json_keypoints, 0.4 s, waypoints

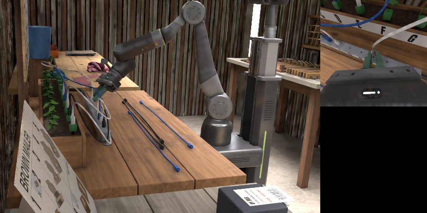R 616 -98 880, 69 32 -65, 43 -90 2, 12. Base. Camera 843 1543 1275, -30 -92 -25, -95 30 5
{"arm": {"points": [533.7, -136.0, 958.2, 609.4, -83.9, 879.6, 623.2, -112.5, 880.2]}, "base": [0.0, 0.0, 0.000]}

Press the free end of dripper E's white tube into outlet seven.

{"arm": {"points": [533.1, -135.7, 954.7, 611.3, -88.7, 876.1, 620.1, -107.0, 876.5]}, "base": [0.3, -0.1, 0.001]}
